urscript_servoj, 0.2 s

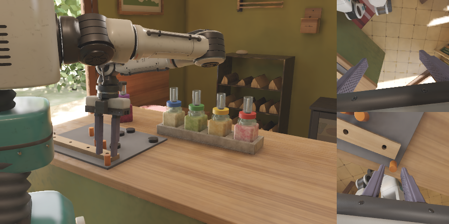R joints 49 83 -70 139 -101 79 97, 246 -287 54, -11 9 -99, -66 -75 0, 40. L joints -28 134 53 127 129 -79 63, 316 197 289, 0 0 -100, 0 100 0, 128. Torso joints 384. Base. Camera -701 -144 439, 91 -33 -27, -34 -94 0
servoj([0.8591, 1.4496, -1.2213, 2.4310, -1.7568, 1.3861, 1.6862]) # right
rq_move(175) # right
servoj([-0.4901, 2.3310, 0.9216, 2.2164, 2.2540, -1.3829, 1.0993]) # left
rq_move(0) # left
set_torso([0.384])
set_base([0.000, 0.000, 0.0000])

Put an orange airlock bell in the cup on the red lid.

servoj([0.8488, 1.4458, -1.2284, 2.4266, -1.7731, 1.3752, 1.6870]) # right
set_base([0.000, 0.000, 0.0002])
